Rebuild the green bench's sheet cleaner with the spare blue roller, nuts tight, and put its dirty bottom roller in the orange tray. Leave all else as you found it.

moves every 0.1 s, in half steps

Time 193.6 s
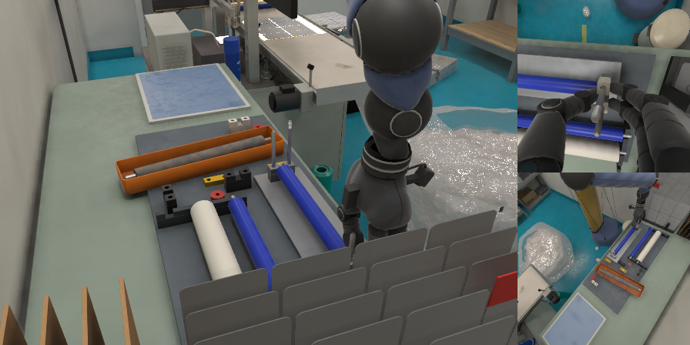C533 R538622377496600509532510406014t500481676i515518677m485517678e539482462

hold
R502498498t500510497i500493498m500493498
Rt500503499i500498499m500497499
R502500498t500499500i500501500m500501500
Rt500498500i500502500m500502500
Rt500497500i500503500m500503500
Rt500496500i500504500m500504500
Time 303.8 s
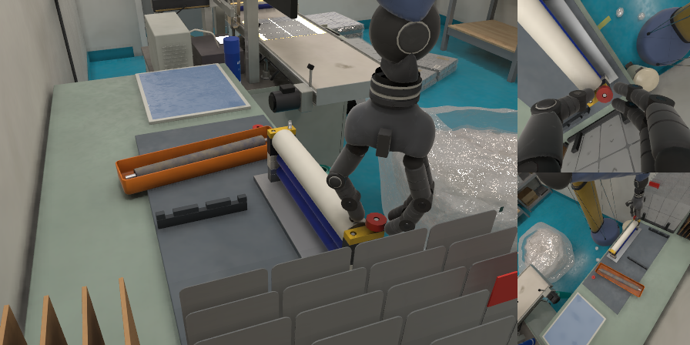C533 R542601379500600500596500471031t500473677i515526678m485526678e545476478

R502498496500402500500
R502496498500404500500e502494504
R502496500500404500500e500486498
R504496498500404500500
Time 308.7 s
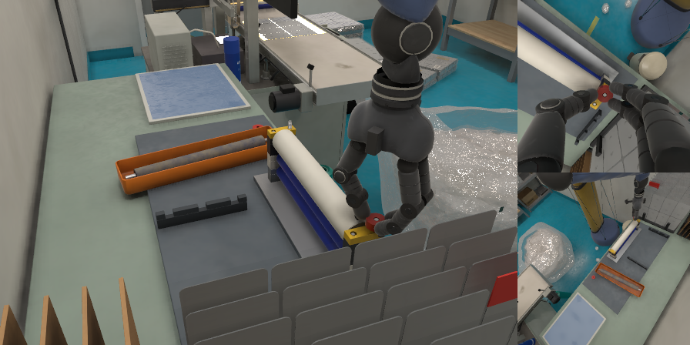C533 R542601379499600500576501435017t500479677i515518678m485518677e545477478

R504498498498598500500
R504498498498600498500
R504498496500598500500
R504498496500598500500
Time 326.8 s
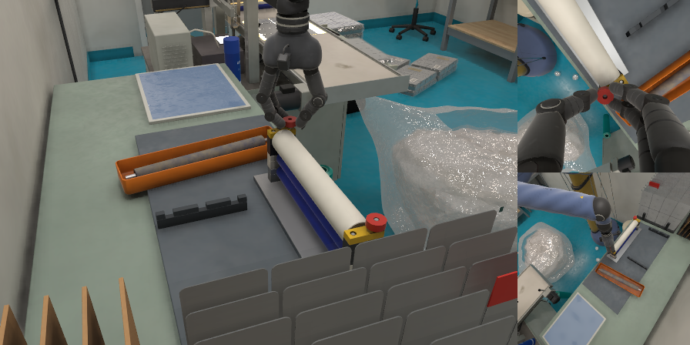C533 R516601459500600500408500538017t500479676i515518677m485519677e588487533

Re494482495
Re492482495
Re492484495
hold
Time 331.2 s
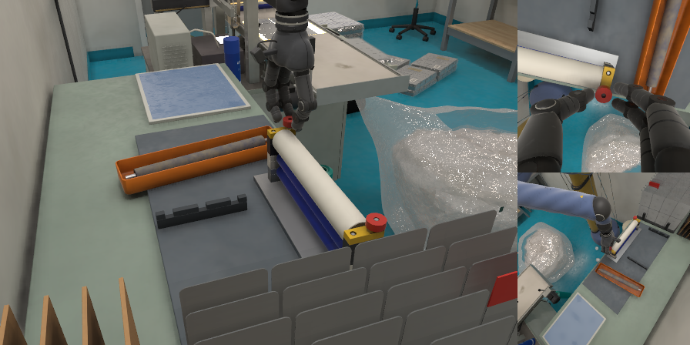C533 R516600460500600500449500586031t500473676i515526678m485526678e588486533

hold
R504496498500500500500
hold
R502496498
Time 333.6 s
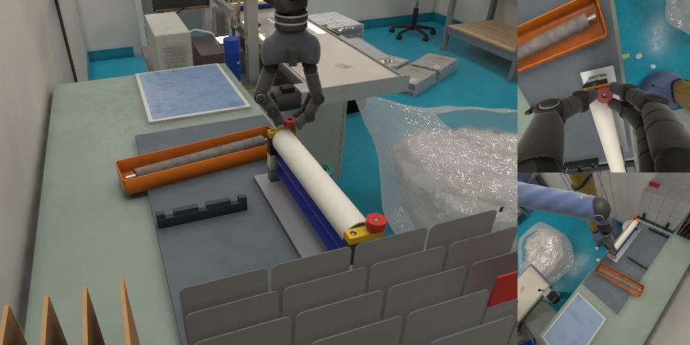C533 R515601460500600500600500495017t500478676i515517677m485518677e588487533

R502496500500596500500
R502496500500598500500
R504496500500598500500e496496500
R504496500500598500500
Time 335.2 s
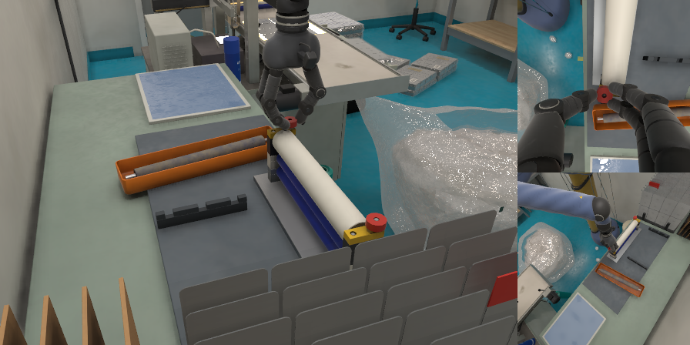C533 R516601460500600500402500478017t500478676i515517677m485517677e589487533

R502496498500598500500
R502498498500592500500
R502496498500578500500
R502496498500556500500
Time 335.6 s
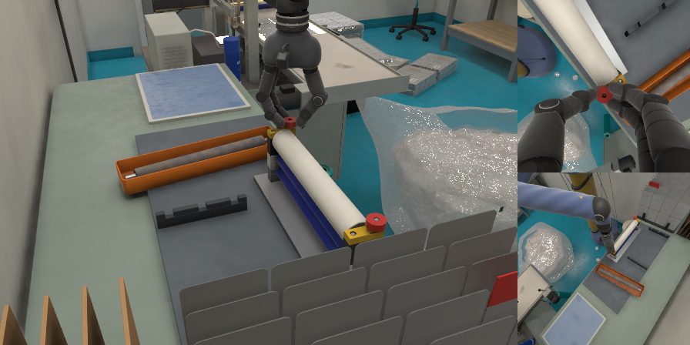C533 R516601460500600500408500539017t500478676i515517677m485517677e588487533

R502498498500528500500
hold
hold
R502496500t500509497i500494498m500496498
R502494500500496500500t500503499i500498499m500498499
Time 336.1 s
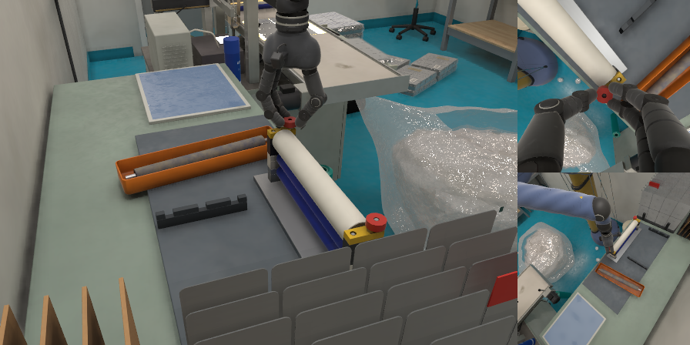C533 R516601460500600500411500546017t500478676i515517677m485517677e588487533

R502494500500492500500t500499500i500501500m500501500
R502496498500486500500t500498500i500502500m500502500
R502496498500470502500t500497500i500503500m500504500
R504496500500450502500t500497500i500504500m500504500
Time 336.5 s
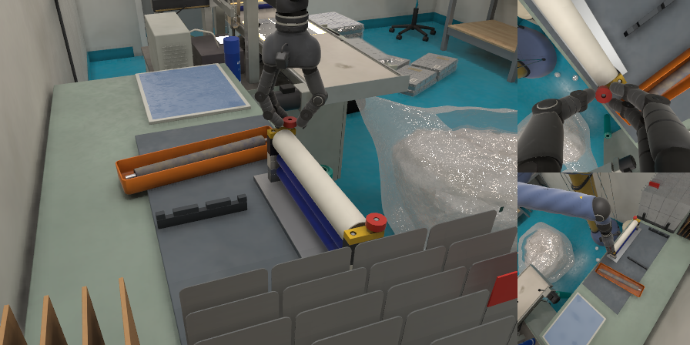C533 R516601460500600500405500530024t500474677i515520677m485520677e589487533

R504496500500430500500m500503500
R504496498500414500500
R502496498500406500500i500503500m500503500
R502496500500406500500i500503501m500503501
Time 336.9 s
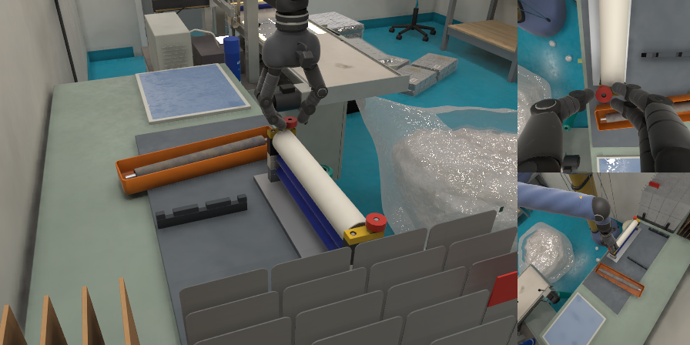C533 R516601460500600500405500468028t500472677i515523677m485523677e589488533

R502498500500406500500m500503501
R504498500500404502500i500502500e496494500
R502496500500402502500
R502494498500400502500m500501500
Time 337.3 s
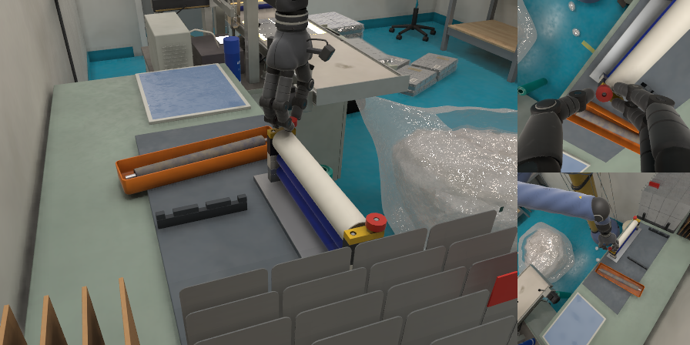C533 R515601460500600499442499418030t500472677i515525678m485525678e589487533

R504498498502402500500
R502498498502402500500
R500496498500402500500
R500496498500402500500
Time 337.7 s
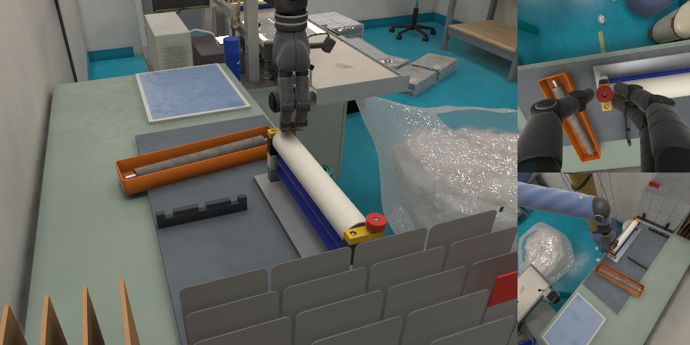C533 R515601460500600500520500402031t500472677i515526678m485526678e588487533

R502496500500402502500
R502496498500402502500
R504496498500400500500
R502496498500402500500
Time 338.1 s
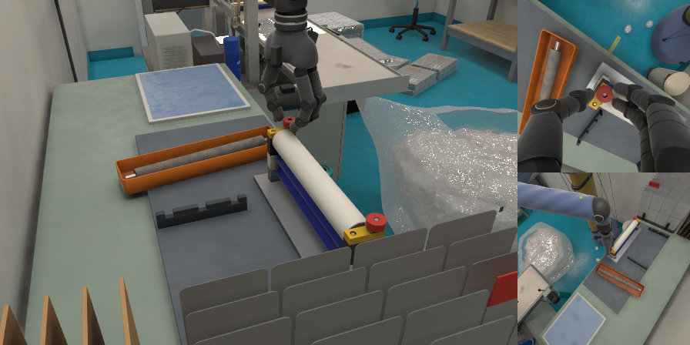C533 R515601460500600500580500440031t500472677i515526678m485526678e588487533

R502496498500400500500e494496497
R502496498500402502500
R502496496500400502500
R504498498502400502500
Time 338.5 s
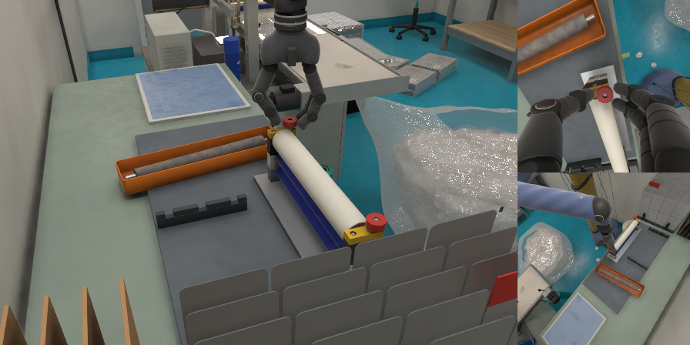C533 R515601460500600500600500500031t500472677i515526678m485526678e588487533

R504496498500402500500
R504496498500402500500
R504496498500402500500
R504496498500402502500
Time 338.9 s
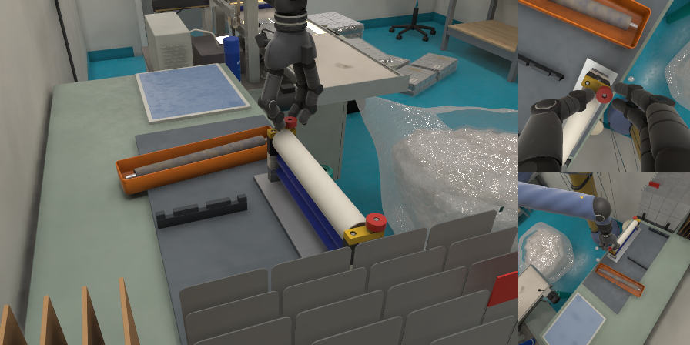C533 R515601460500600500574500567031t500472677i515526678m485526678e588487533

R504496498500402502500
R504496498500402500500
R504498498500402500500e494498497
R504498498500400500500
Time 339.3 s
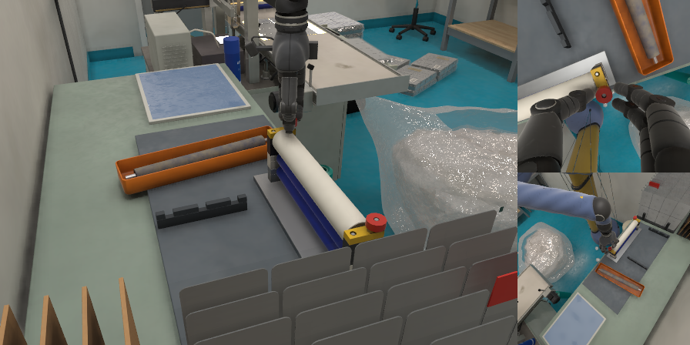C533 R516601459500600500502500600031t500473677i515526678m485526678e588487533

R502496498500404502500
R504496500500416500500
R504496500500432500500
R504496498500460500500
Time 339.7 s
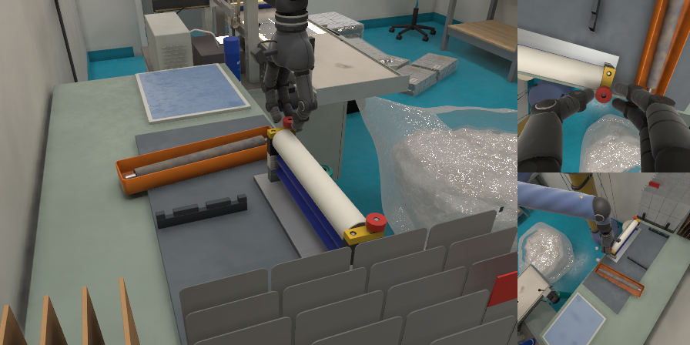C533 R516601460500600500451500587031t500473677i515526678m485526678e588487533

R504496498500486500500
R502496498
hold
Rt500504500i500497500m500496500
R504496498500502502500t500505500i500491500m500495500
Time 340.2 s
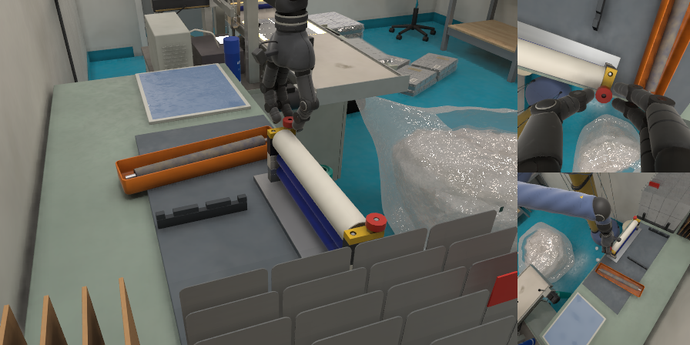C533 R516601459500600500446500584031t500473677i515526678m485526678e588487533

R504496498500506502500t500505500i500496500m500495500
R504496498500506502500t500499500i500496500m500495500
R502498498500506500500i500496500m500495500
R502498498500512500500t500506498i500497499m500497499
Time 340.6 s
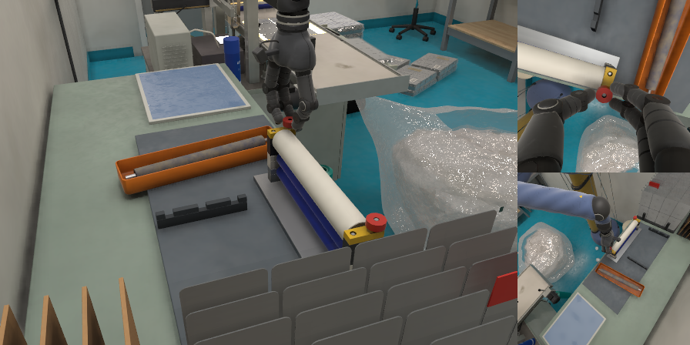C533 R516601459499600500449500586023t500474677i515519678m485520678e589487533

R502498498500520500500t500511497i500495498m500495498
R504496498500538500500t500512497i500494498m500494497
R504496498500558500500t500508498i500496499m500495498
R502496498500576500500t500509497i500494498m500493497
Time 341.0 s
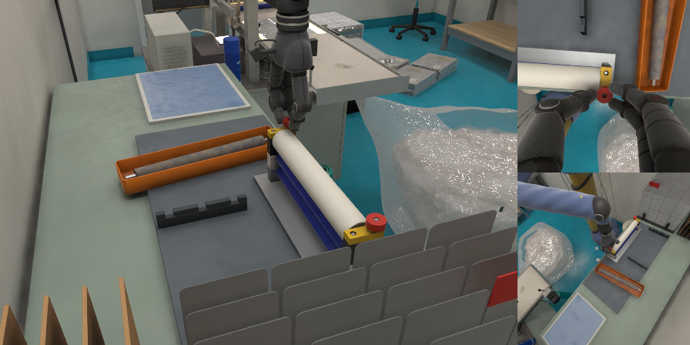C533 R516601459500600500469500595018t500478676i515518677m485519678e589487533

R502496500500590500500t500510497i500493498e494498497
R502496500500596500500t500511496i500492497m500492497
R502496500500596500500
R502496500500598500500
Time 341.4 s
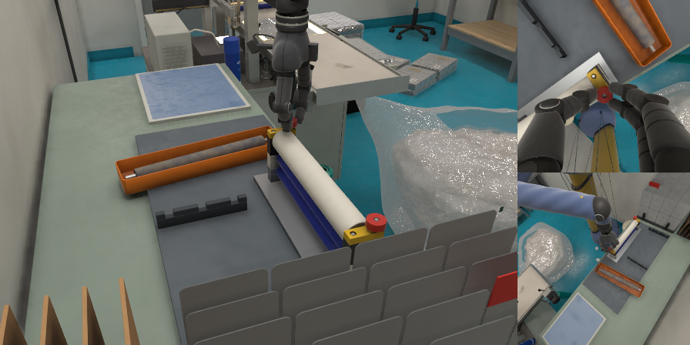C533 R516601459500600500533500594018t500478676i515517677m485519677e588487533

R502496500500598500500
R502496500500596500500
R502496500500596500500
R502496500500598500500
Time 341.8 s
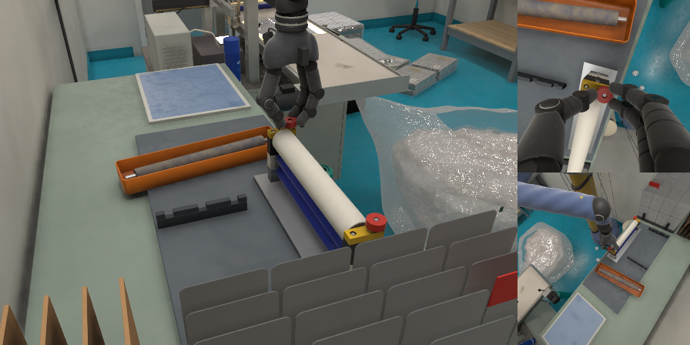C533 R515601459500600500591500541017t500478676i515517677m485519677e588487533

R502496500500596500500e498498500
R504496500500598500500
R502496500500598500500
R504496500500596500500
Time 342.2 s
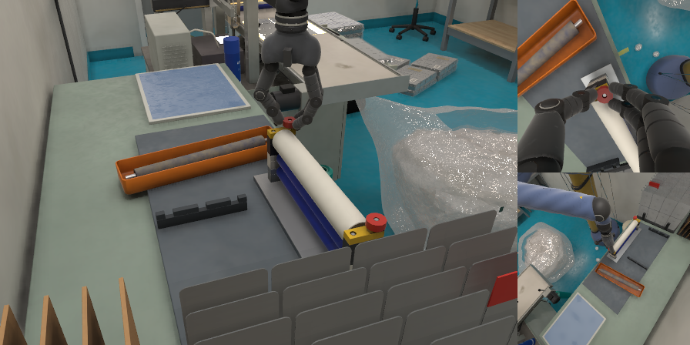C533 R515601460500600500596500471017t500478676i515518677m485519677e588487533

R504496498500596500500
R504496498500598500500
R504496500500596500500
R504496498500596500500
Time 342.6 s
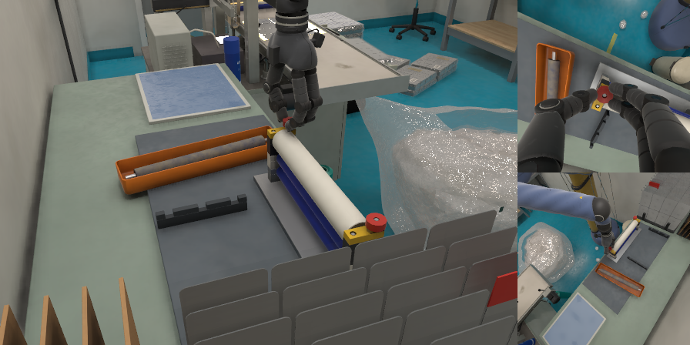C533 R516601460500600500553500416017t500478676i515518677m485519677e589487533

R504496498500596500500e498496500
R502496498498598500500
R502496498498598500500
R504496498500596500500
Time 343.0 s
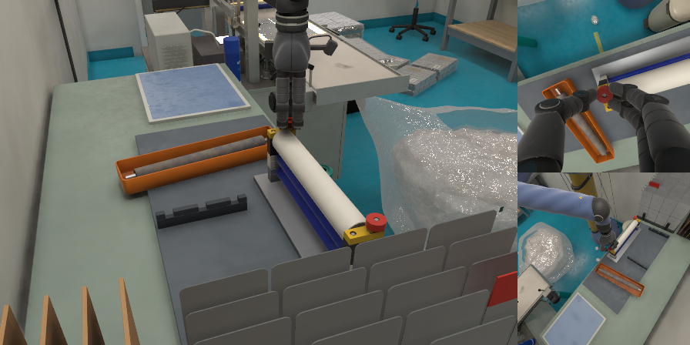C533 R516601460500600500485500401017t500478676i515518677m485518677e589487533

R502496498500598500500
R502496498500598500500
R502496498500596500500
R502496498500596500500
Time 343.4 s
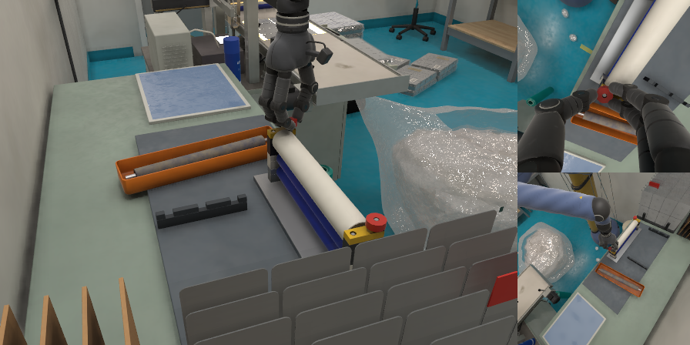C533 R516601460500600500424500435017t500478676i515518677m485518677e589487533

R502496498500596500500
R502496498500598502500
R502496498500598502500t500511496m500494499e498494502
R502496498500594500500
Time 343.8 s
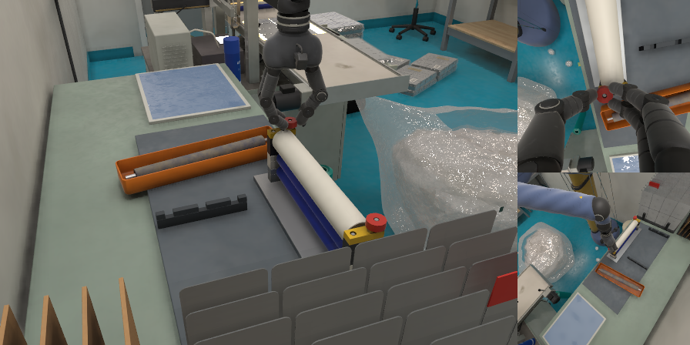C533 R516601460499600500400499492017t500478676i515517677m485518677e589487533

R500496498498588500500
R502496498500566500500
R502496500500532500500
Ri500493498m500494498
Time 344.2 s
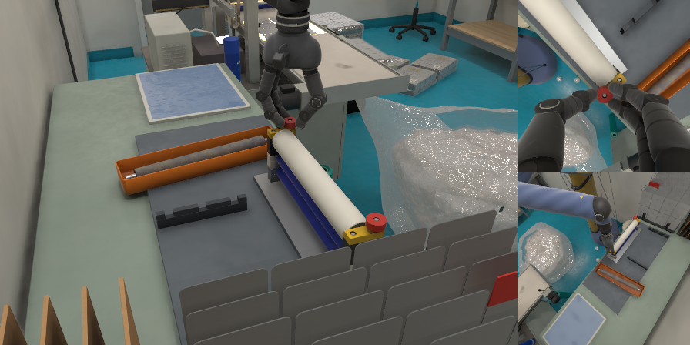C533 R516601459500600500411500545017t500478676i515517677m485518678e588487533

Rt500508497i500495498m500496498
Rt500510496i500494498
Rt500507498i500496499m500497499
R502496500500498500500t500502500i500499500m500499500
R502494500500494500500t500499500i500501500m500501500
R502494500500492502500t500498500i500502500m500502500
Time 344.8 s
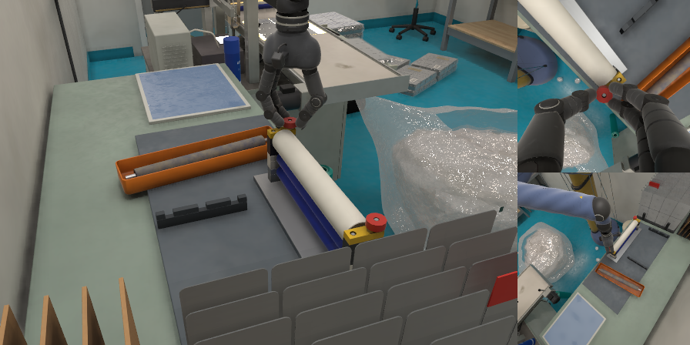C533 R516601460500600500410500545019t500477677i515518678m485518678e589487533

R502496498500484502500t500497499i500504499m500504500
R504496498500466500500t500497499i500504500m500505500
R504496498500446500500
R502496500500424500500t500499500i500503500m500504500
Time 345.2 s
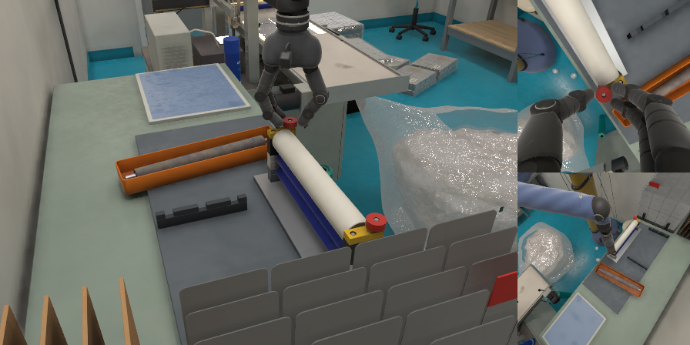C533 R516601460500600500404500527027t500473676i515522677m485523678e589487533

R502498500502408500500i500503500
R504498500502402500500
R504496498500402500500i500502500
R502496500500402500500i500501500
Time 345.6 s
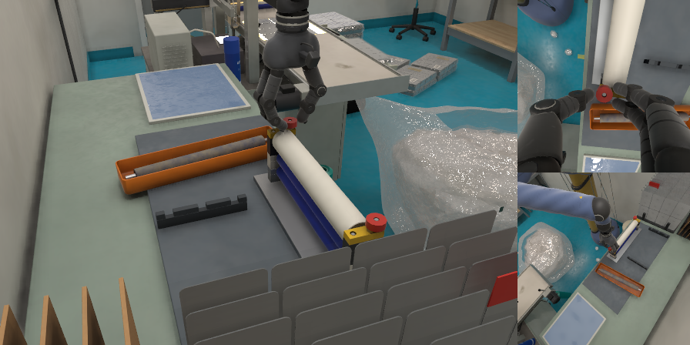C533 R516601460500600500411500454031t500472676i515525677m485526678e589487533

R502496500500402502500i500501500
R502496498500402502500
R502496498502402500500i500501500e494496497
R502496498502400500500
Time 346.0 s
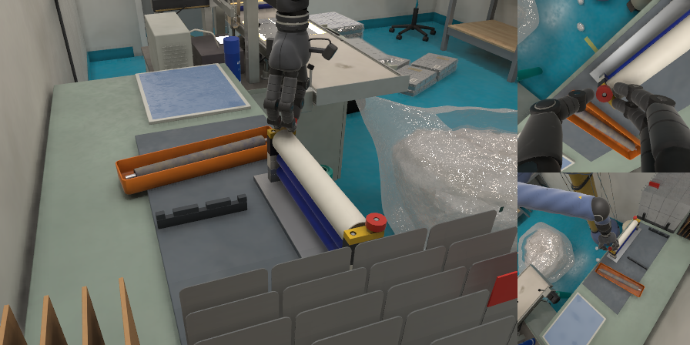C533 R516601460499600500457499410031t500472676i515526677m485526678e589487533

R500496498500402500500i500500501
R504498500500402500500
R502496498500402502500
R502496498502402502500
